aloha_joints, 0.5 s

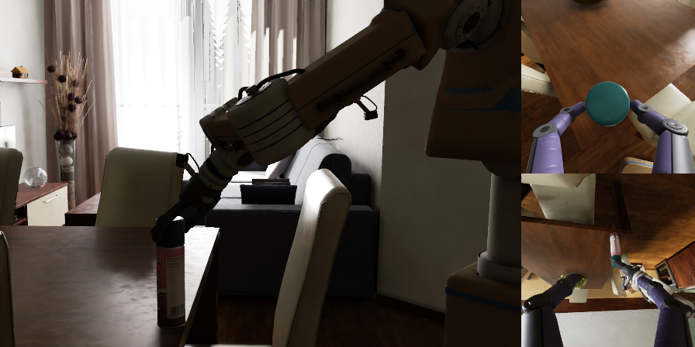R joints 112 -3 -110 102 -36 -17 54, 395 128 1149, 38 58 -72, -80 60 6, 87, tips 0 -52 146, 0 52 147. L joints 32 51 -44 97 -40 -53 -172, 512 393 960, 64 14 -76, 21 -98 0, 64, tips 0 41 146, 0 -40 146. Torso joints 637. Camera -361 1024 1224, 70 -70 -14, -71 -71 1
[0.563, 0.882, -0.760, 1.699, -0.691, -0.925, -2.999, 0.51, 0.000, 0.041, 0.146, 0.000, -0.040, 0.146, 1.963, -0.060, -1.923, 1.787, -0.620, -0.292, 0.943, 0.69, 0.000, -0.052, 0.146, 0.000, 0.052, 0.147, 0.637]

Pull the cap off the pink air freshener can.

[0.563, 0.882, -0.760, 1.700, -0.691, -0.924, -2.998, 0.29, 0.000, 0.017, 0.141, 0.000, -0.008, 0.138, 1.963, -0.060, -1.923, 1.787, -0.619, -0.292, 0.943, 0.69, 0.000, -0.052, 0.146, 0.000, 0.052, 0.147, 0.637]
